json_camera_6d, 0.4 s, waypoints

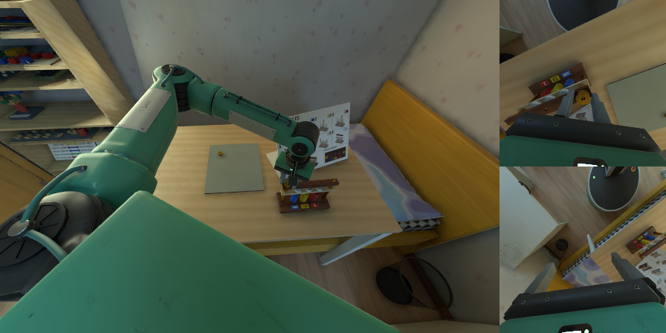R 517 108 167, 0 63 78, -89 -35 28, 110. L 137 60 593, -1 63 78, -88 -38 30, 34. Base. Head 27 51. Camera 662, 0 -63 -78
{"right": {"position": [0.517, 0.108, 0.167], "rotation": [-0.452, 0.693, -0.562, -0.892, -0.351, 0.284], "gripper": 0.110}, "left": {"position": [0.137, 0.060, 0.593], "rotation": [-0.479, 0.683, -0.551, -0.878, -0.377, 0.296], "gripper": 0.034}, "base": [0.000, 0.000, 0.000], "head": [0.470, 0.889]}

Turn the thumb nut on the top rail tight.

{"right": {"position": [0.517, 0.108, 0.167], "rotation": [-0.452, 0.693, -0.561, -0.892, -0.351, 0.285], "gripper": 0.110}, "left": {"position": [0.137, 0.059, 0.593], "rotation": [0.335, 0.733, -0.592, -0.942, 0.257, -0.214], "gripper": 0.034}, "base": [0.000, 0.000, 0.000], "head": [0.467, 0.888]}
